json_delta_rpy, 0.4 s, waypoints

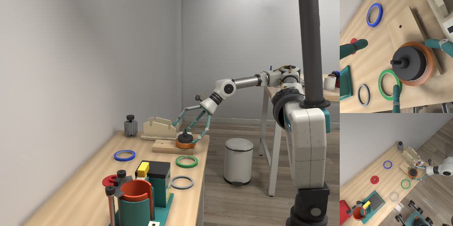R 507 -302 95, 63 37 -69, -59 -35 -73, 123, tips 0 -68 200, 59 34 200, -59 34 200. Base. Camera 285 955 596, 22 -93 -30, -98 -22 -2

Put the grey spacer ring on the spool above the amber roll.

{"arm": {"position": {"x": -25.4, "y": 53.5, "z": 76.6}, "rotation": {"roll": 0.1, "pitch": 0.1, "yaw": 9.2}, "grip": 0.66, "thumb": {"thumb_x": 0.0, "thumb_y": 3.6, "thumb_z": 0.0}, "index": {"index_x": -2.5, "index_y": -1.8, "index_z": 0.0}, "middle": {"middle_x": 2.5, "middle_y": -1.9, "middle_z": 0.0}}, "base": {"forward": 0.0, "left": -0.1, "turn_left": 0.0}}
